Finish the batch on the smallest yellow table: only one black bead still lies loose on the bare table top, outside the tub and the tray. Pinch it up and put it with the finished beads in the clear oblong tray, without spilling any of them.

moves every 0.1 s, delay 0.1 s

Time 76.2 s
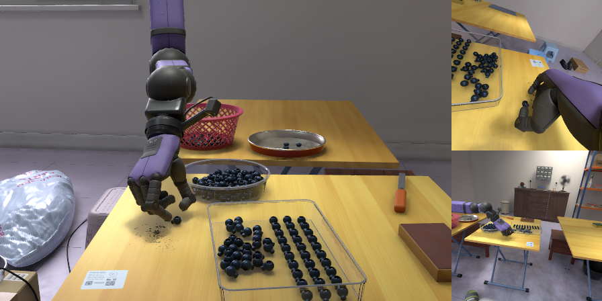C516 R480582441531594484453500412015t517524604i517572606m506537587r491531578l481532570e467537558

R500508500
R500506501
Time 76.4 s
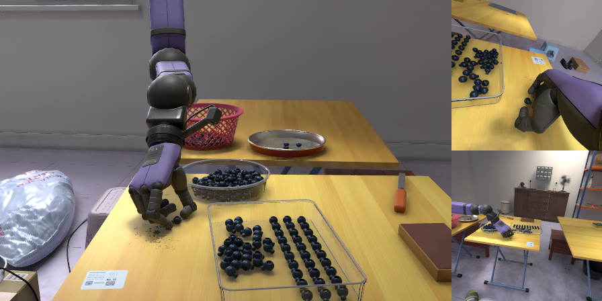C516 R480585441531594483453500412015t517524604i518571605m506537587r491531578l481532570e467537558

hold
hold
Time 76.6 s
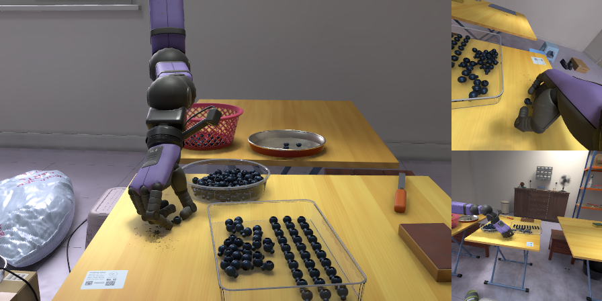C516 R480585441531594483453499412014t517524604i518570604m506537587r491531578l481532570e467537558

R500503501t500505500i500496501
R500501501
R500500501
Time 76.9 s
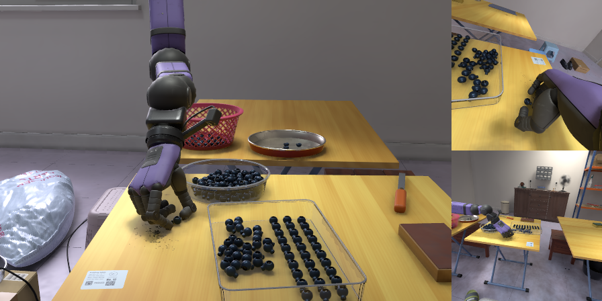C516 R480585441531594483453499412012t517526604i518569605m506537587r491531578l481532570e467537558

R500501501t500503500i500495500
Ri500495499
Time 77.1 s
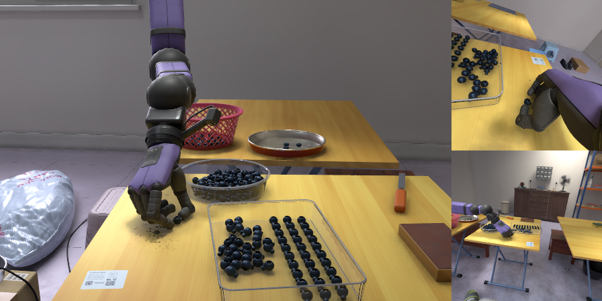C516 R480585441531594483453500412008t517529604i518566605m506537587r491531578l481532570e467537558

Rt500502500i500495499
Rt501502500i501495499
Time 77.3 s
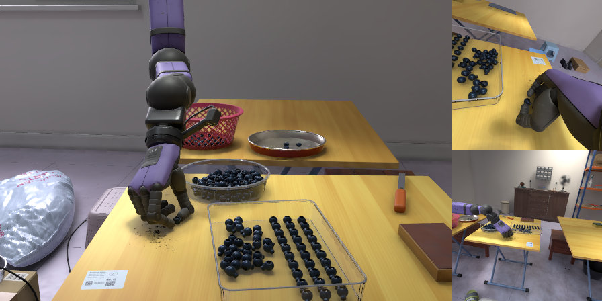C516 R480585441531594483453500412005t517530604i518563605m506537587r491531578l481532570e467537558

Rt500503500i501495499
Rt500503500i501495499
